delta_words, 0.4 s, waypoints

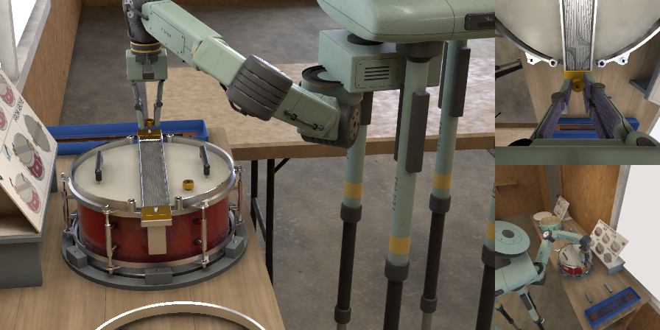R -208 639 1668, 0 100 0, -99 0 -14, 20. Base. Camera 1658, 0 41 91, 100 -1 0

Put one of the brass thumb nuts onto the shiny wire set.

R down 4 close 7 B500500500
